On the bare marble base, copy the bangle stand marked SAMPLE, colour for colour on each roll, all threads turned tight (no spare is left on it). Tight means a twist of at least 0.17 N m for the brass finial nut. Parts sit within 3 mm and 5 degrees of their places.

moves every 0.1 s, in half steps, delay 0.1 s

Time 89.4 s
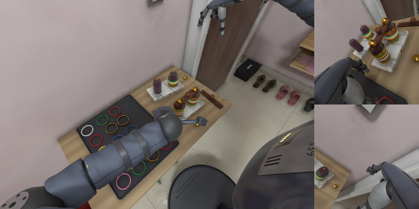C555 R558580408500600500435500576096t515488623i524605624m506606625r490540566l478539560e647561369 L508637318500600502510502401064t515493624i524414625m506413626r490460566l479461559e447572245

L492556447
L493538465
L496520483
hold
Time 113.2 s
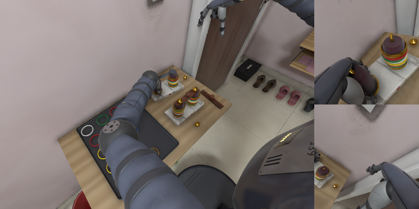C555 R558580408500600500435500576096t515488623i524605624m506606625r490540566l478539560e647561369 L498651383521598503526498403054t515489624i524421625m507419625r491459560l479460554e476581283

Lt500504500i500495500m500495500
Lt500504500i500495500m500494500r500500502l500500502
Lt500502500
Lm499496500
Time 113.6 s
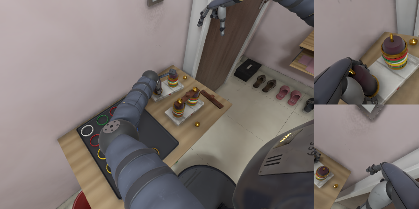C555 R558580408500600500435500576096t515488623i524605624m506606625r490540566l478539560e647561369 L498651383521598503526498404063t515493624i524415625m507414625r491459561l479460555e476581283

Lr499500502l500500502
L500496500
L500476500r500500502l500500502
L500450500m500501500r500500502
L498422499m500502500r500500502e472460499
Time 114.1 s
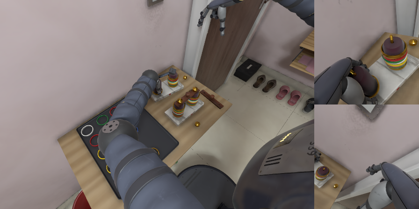C555 R558580408500600500435500576096t515488623i524605624m506606625r490540566l478539560e647561369 L498649384521598503526498403065t515493624i524414625m506411625r490459564l478460558e475581283

L495406496l500501501e467448497
L483416488499506502500r500501501
L463442480500510504500
L438482467499516506500l501500501
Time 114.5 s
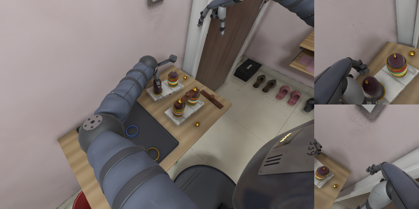C555 R558580408500600500435500576096t515488623i524605624m506606625r490540566l478539560e647561369 L496632382520598503525498403064t515493624i524414625m506413625r490459565l478461559e468571281

L419518456501522507500
L411534453501524507500
L412536451501522509500e468510453
L414534452502522510500e471508455
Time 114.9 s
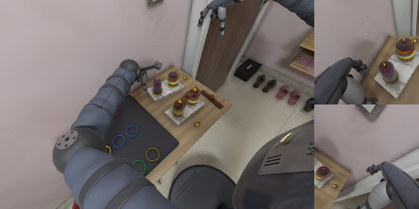C555 R558580408500600500435500576096t515488623i524605624m506606625r490540566l478539560e647561369 L480633374515599501510500401064t515493624i524414625m506413625r490460566l479461560e460571271

L413534454502524510500
L412534451501524509500
L412536451501522509500
L414536452502522510500
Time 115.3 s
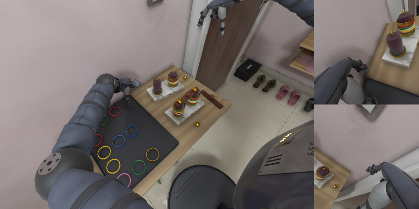C555 R558580408500600500435500576096t515488623i524605624m506606625r490540566l478539560e647561369 L461640363508600501493501400064t515493624i524414625m506413625r490460566l479461560e455574262

L419532456502522510500
L434524465501518507500
L458518476500512504500
L479508489501506503500
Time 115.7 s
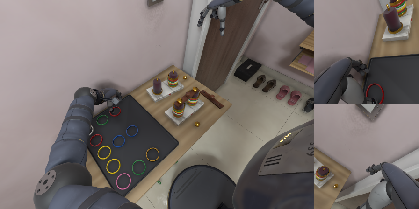C555 R558580408500600500435500576096t515488623i524605624m506606625r490540566l478539560e647561369 L443647354502600501478502403064t515493624i524414625m506413625r490460566l479461560e454579257

hold
L500500500
hold
L502502501
L503510499
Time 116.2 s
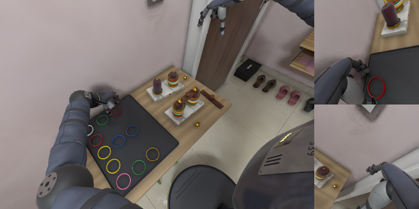C555 R558580408500600500435500576096t515488623i524605624m506606625r490540566l478539560e647561369 L440648353501600502475502403064t515493624i524414625m506413625r490460566l479461560e455580256

L504522500499500502500
L503530499
L503532499
L500528500e509508510
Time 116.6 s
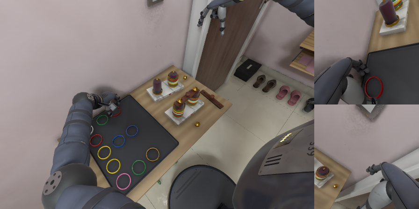C555 R558580408500600500435500576096t515488623i524605624m506606625r490540566l478539560e647561369 L441652353500600501475501403064t515493624i524414625m506413625r490460566l479461560e456582257

L500520500
L500508500500500500500
hold
hold
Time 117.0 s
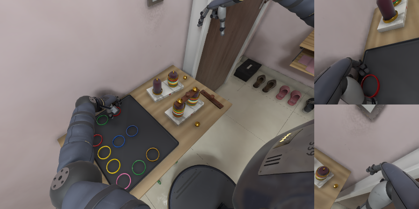C555 R558580408500600500435500576096t515488623i524605624m506606625r490540566l478539560e647561369 L441657353500600501475501403064t514493624i524414625m506413625r490460566l479461560e457583259

Lt501500500
Lt501496500i500505500m500504500
Lt501488500i500512500m500512500
Li500512500
Lt501488500i499512500m501512500
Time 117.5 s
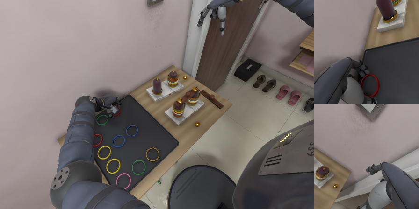C555 R558580408500600500435500576096t515488623i524605624m506606625r490540566l478539560e647561369 L441657352500600501475501403054t515490624i524422625m506420625r490460566l479461560e457583259

Lt501498500i499500500m501500500
Lt501494499i499501499m500500499r500499498l500500498
L500500500r500500497
L502480501t501492500i500503500m500502500l500500497
L505458504t500493500m500503500r500500497
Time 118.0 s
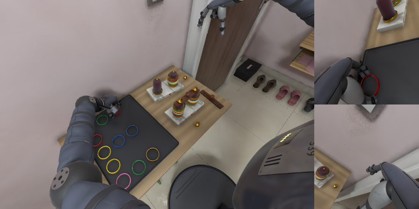C555 R558580408500600500435500576096t515488623i524605624m506606625r490540566l478539560e647561369 L441656352500600501475501403053t515489624i524422625m506421625r490460564l479461558e457583259

L524446515501494498500t500494500r500500497l501500498
L548446525499488497500m500504499l501499498
L566444535500482496500
L576446541501480494500i499504499r500499498l500499498e493462521
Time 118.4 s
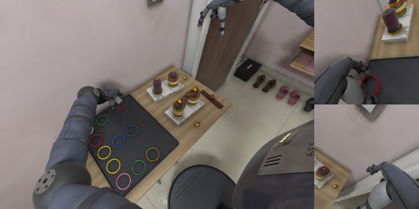C555 R558580408500600500435500576096t515488623i524605624m506606625r490540566l478539560e647561369 L448645357501600501481501402052t515489624i524422626m506421625r490460561l479460555e454578257

L581448546501478494500
L581446544498478495500
L581448544498478495500
L581450544501478494500
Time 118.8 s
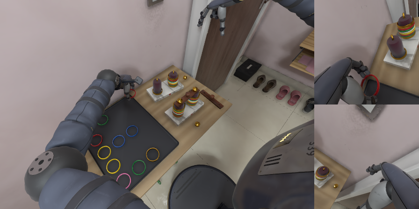C555 R558580408500600500435500576096t515488623i524605624m506606625r490540566l478539560e647561369 L466633366505600501497501400052t515489624i524423625m506421625r490459559l479459554e454570262

L583456544501478494500
L584460547499476493500e533478555
L588472549498476495500
L584484547500478496500
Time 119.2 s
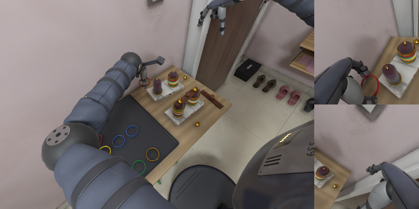C555 R558580408500600500435500576096t515488623i524605624m506606625r490540566l478539560e647561369 L482625375509600502513501401052t515489624i524423625m506421625r490459559l479459554e459566273

L566500535500482496500
L543510523501488498500
L519510511501494498500
hold
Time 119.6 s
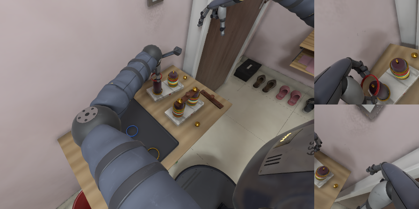C555 R558580408500600500435500576096t515488623i524605624m506606625r490540566l478539560e647561370 L498624383511599503526500403052t515489624i524423625m506421625r490459559l479459554e468566283

hold
hold
L504522502
L503546503
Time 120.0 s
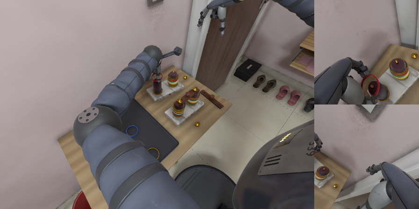C555 R558580408500600500435500576096t515488623i524605624m506606625r490540566l478539560e647561370 L498625384512599503526500404052t515489624i524423625m506421625r490459559l479459554e469567283

L501562503e515526504
L499568502e516528503
L500570500e519534502
L501568498e521534502
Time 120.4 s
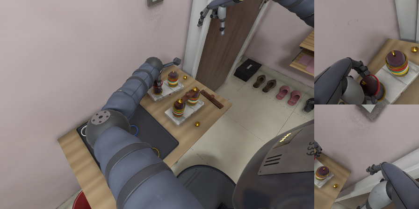C555 R558580408500600500435500576096t515488623i524605624m506606625r490540566l478539560e647561369 L498639384512599503526500404052t515489624i524423625m506421625r490459559l479459554e472572284

L501552498
L500532500
L500516500
hold
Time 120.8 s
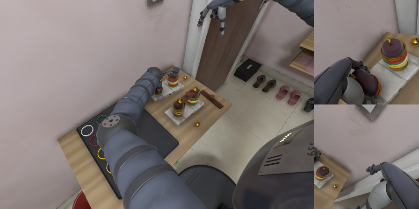C555 R558580408500600500435500576096t515488623i524605624m506606625r490540566l478539560e647561369 L498648384512599503526500404052t515489624i524423625m506421625r490459559l479459554e476578284

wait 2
Lt499497500i500501500m500501500
Lt500501500i500501500m500501500
Lt500501500i500498500m500498500
Lt500503500i500497500m500497500
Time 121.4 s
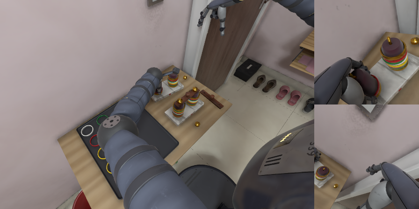C555 R558580408500600500435500576096t515488623i524605624m506606625r490540566l478539560e647561369 L498649384512599503526500404053t515490624i524422625m506421625r490459559l479459554e476579284

Lt500503500i500495500m500495500
Lt500504500i500493500m500494500r500500502l500500501
Lt500501500r500501505l500502503
Lr500501506
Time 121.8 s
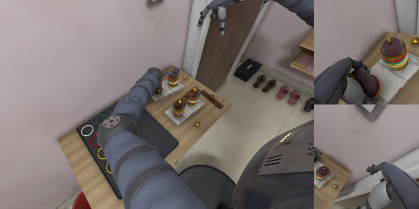C555 R558580408500600500435500576096t515488623i524605624m506606625r490540566l478539560e647561369 L498649384512599503526500404061t515493624i524417625m506416625r490459559l479459554e476579284

L502486501r500500506l501502503
L502462501r500500505l500500502
L502432501r499499504
L502404501l500500501
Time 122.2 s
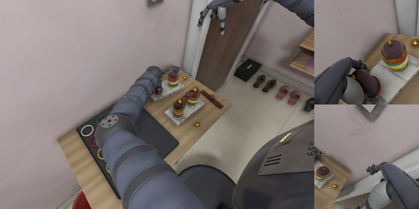C555 R558580408500600500435500576096t515488623i524605624m506606625r490540566l478539560e647561369 L498645384512599503526500404064t514493624i524414625m506414625r490460566l479462558e475577284

L485412489499502502500l500500501e465450489
L455446472501510503500e452462471
L428486456500516504500r500500499
L414512448498518504500r500500498l501500501
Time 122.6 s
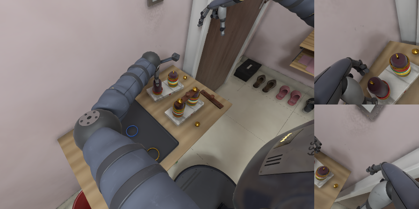C555 R559580408500600500435500576096t515488623i524605624m506606625r490540566l478539560e647561369 L494629381511599503523501403064t514493624i524414625m506414625r489459569l478461559e467568281

L409526443498518504500
L409530443500518504500
L411528444500518504500e464506441
L411526444500520504500e469502445
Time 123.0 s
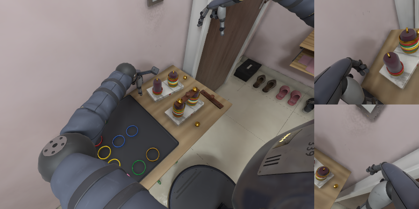C555 R558580408500600500435500576096t515488623i524605624m506606625r490540566l478539560e647561369 L474633369508600502510501400064t514493624i524414625m506414625r490459567l479461560e456570267

L411528444500520504500
L409530443500518504500
L409530443500518504500
L411528444500520504500
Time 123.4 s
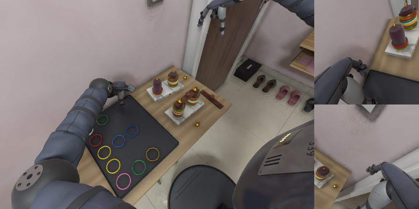C555 R558580408500600500435500576096t515488623i524605624m506606625r490540566l478539560e647561369 L454639357505600501496502400064t514493624i524414625m506414625r490459567l479461560e451572256

L413528445500520504500
L412528447500520504500
L423524452500516504500
L443518465500512504500
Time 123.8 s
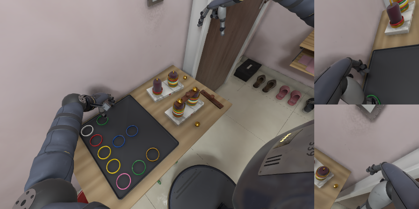C555 R558580408500600500435500576096t515488623i524605624m506606625r490540566l478539560e647561369 L437645347502600501483502401064t514493624i524414625m506414625r490459567l479461560e450577249

L466510479499508502500
L488504493e502498505
L498500499e497492501
hold
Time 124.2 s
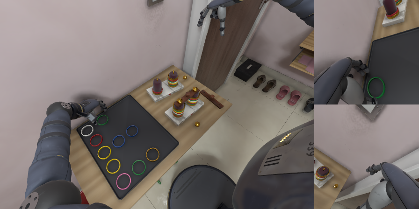C555 R558580408500600500435500576096t515488623i524605624m506606625r490540566l478539560e647561369 L426648340501600501475501403064t514493624i524414625m506414625r490459567l479461560e451579249

hold
hold
L501512498
L503524499
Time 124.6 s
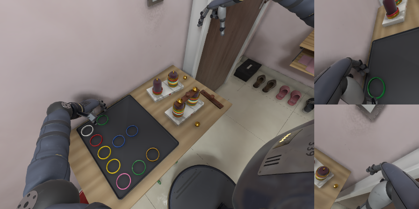C555 R558580408500600500435500576096t515488623i524605624m506606625r490540566l478539560e647561370 L426648340501600501475501403064t514493624i524414625m506414625r490459567l479461560e451578249

L503532499
L502530501
L500526500
L501520498
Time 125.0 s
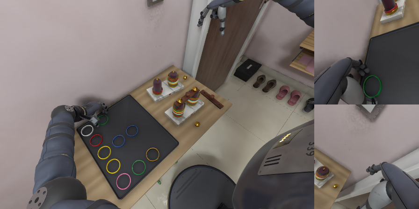C555 R558580408500600500435500576096t515488623i524605624m506606625r490540566l478539560e647561370 L426653340501600501475501403064t514493624i524414625m506414625r490459567l479461560e453581251

L502510501
L500502500
Lt501499500
hold
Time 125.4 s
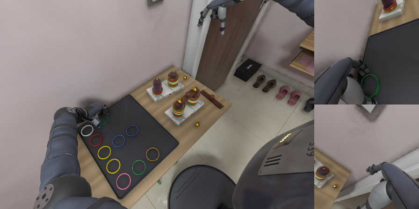C555 R558580408500600500435500576096t515488623i524605624m506606625r490540566l478539560e647561370 L427657340501600501475501403065t514494624i524414625m506414625r490459567l479461560e454583252

Lt501495500i500504500m500504500
Lt500488500i500512500m500512500
Lt500488500i500512500
Lt500488500i500512500m500512500
Lt500497500i499500500m500500499r501500499
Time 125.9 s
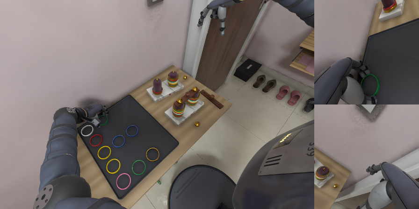C555 R558580408500600500435500576096t515488623i524605624m506606625r490540566l478539560e647561370 L427657339501600501475501403054t515490624i524421625m506420625r490459567l479461560e454583252

Lt501494500m500500499r500500497l500499498
L500498500r500500497l501500497
L502478501t501493499i500503499m500503499r500500497
L508456506r500500497l501500497
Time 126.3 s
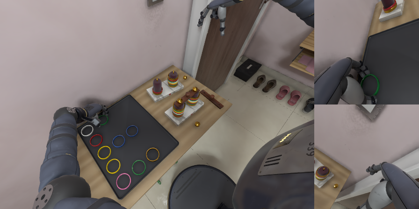C555 R558580408500600500435500576096t515488623i524605624m506606625r490540566l478539560e647561370 L427656340501600501475501403053t515489625i524421626m506420625r490459564l479461558e453582252

L531446520500494500500
L556450533501488498500r500500497
L574452545500484496500t500493500m500503500l500499499e488464503
L583454551500482496500
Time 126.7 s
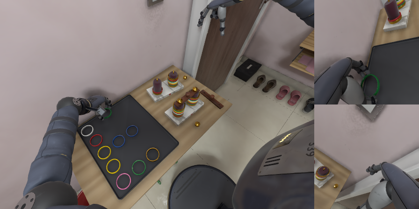C555 R558580408500600500435500576096t515488623i524605624m506606625r490540566l478539560e647561370 L433646344501600501479501402053t515489624i524422625m506421625r490460562l479461555e450577248

L587454555500482496500r500499498l500499499
L587454555500482496500
L586454554500480496500
L588454553500480496500e513466547
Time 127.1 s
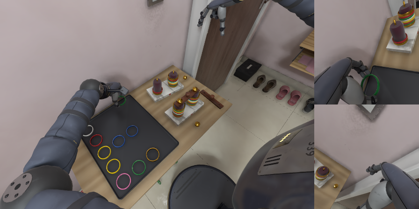C555 R558580408500600500435500576096t515488623i524605624m506606625r490540566l478539560e647561370 L454635357504600501495501400052t515489624i524422625m506421625r490459559l479460554e449570254

L588456553500482496500
L587458555500482496500
L589464556500480496500
L591470557500480496500
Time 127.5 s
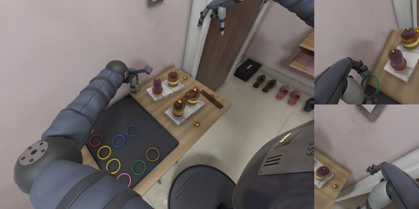C555 R558580408500600500435500576096t515488623i524605624m506606625r490540566l478539560e647561370 L474626369507600502509501400052t515489624i524422625m506421625r490459559l479460554e454564265

L593482557500480496500e550492567
L588494553500480496500e554494567
L570506541500484496500
L546512529501490498500
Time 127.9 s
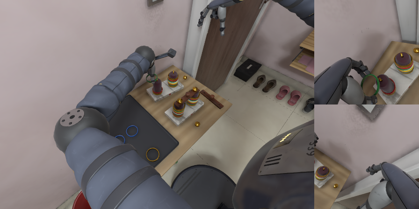C555 R558581408500600500435500576096t515488623i524605624m506606625r490540566l478539560e647561370 L493623381510599502523500403052t515489624i524422625m506421625r490459559l479460554e464563279

L522508514
hold
hold
hold
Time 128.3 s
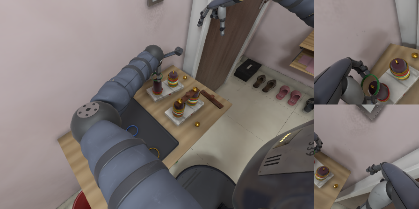C555 R558580408500600500435500576096t515488623i524605624m506606625r490540566l478539560e647561370 L498624384510599503526500404052t515489624i524422625m506421625r490459559l479460554e469564284

L502522501
L504544500
L503558499
L498562499
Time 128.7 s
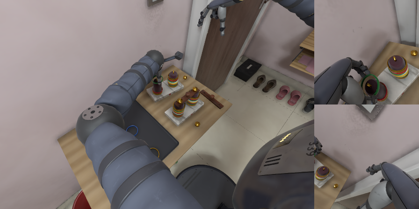C555 R558580408500600500435500576096t515488623i524605624m506606625r490540566l478539560e647561370 L498629384510599503526500403052t515489624i524422625m506421625r490459559l479460554e470567284

L500564500
L500562500e519528506
L500548500
L500530500
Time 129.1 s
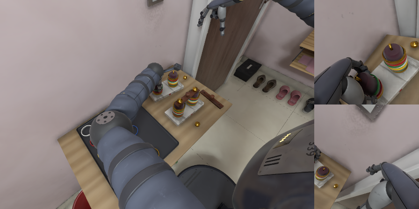C555 R558580408500600500435500576096t515488623i524605624m506606625r490540566l478539560e647561370 L498644384510599503526500404052t515489624i524422625m506421625r490459559l479460554e474574285

L501514498
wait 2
Lt500495500i500502500
Lt500498500i500501500m500501500
Lt500501500i500499500m500499500
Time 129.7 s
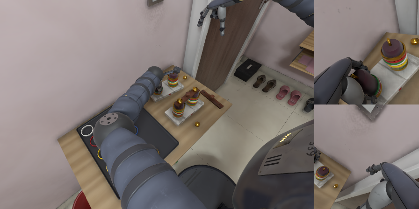C555 R558580408500600500435500576096t515488623i524605624m506606625r490540566l478539560e647561369 L498647383510599503526500404053t515489624i524422625m506421625r490459559l479460554e475576285

Lt500502500i500498500m500498500
Lt500503500i500496500m500496500
Lt500504500i500495500m500495500
Lt500502500i500494500m500495500r500500502l500500502
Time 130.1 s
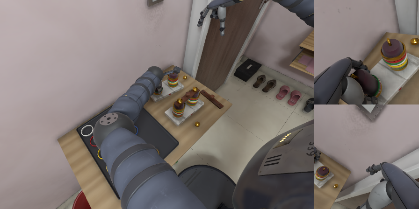C555 R558580408500600500435500576096t515488623i524605624m506606625r490540566l478539560e647561369 L498647383510599503526500404058t515491624i524419625m506418625r490459559l479460554e475576285

Lr500500504l500500503
L500496500r500500506
L500476500i499499500r500500506
L502452501r500500505l500500502
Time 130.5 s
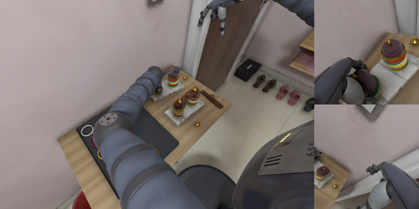C555 R558580408500600500435500576096t515488623i524605624m506606625r490540566l478539560e647561369 L498646383510599503526500404064t515493624i524414625m506414625r490459563l478460557e475576285

L501422503r500501505
L495408496e473446497
L470432478499502502500l500501501
L439470459499504502500r500500499l501501501
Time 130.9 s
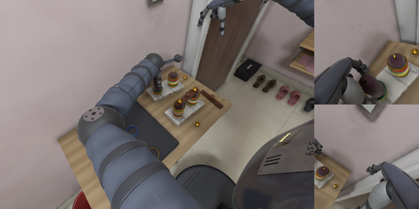C555 R558580408500600500435500576096t515488623i524605624m506606625r490540566l478539560e647561369 L497630383510599504526501403064t515493624i523414625m506414625r490460569l478460558e470568284

L420502448499506502500r500500497
L411516444499508502500
L412524441499508502500e453500436
L416522442498508504500
